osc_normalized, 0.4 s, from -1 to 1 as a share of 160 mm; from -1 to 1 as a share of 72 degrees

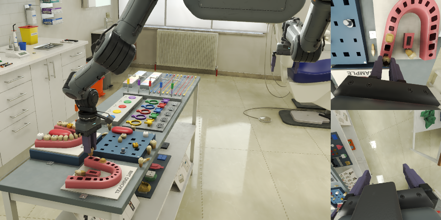R 605 -213 305, 0 0 -100, 0 -100 0, 94. L 6 514 76, 0 0 -100, -98 21 0, 22. Base. Camera -1032 -28 690, 91 22 -37, 24 -97 3

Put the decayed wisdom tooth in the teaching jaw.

[0.000, 0.000, 0.000, 0.000, 0.000, 0.000, -1.00, 0.001, 0.004, -0.106, 0.000, 0.000, 0.004, 0.61, 0.000, 0.000, 0.000]
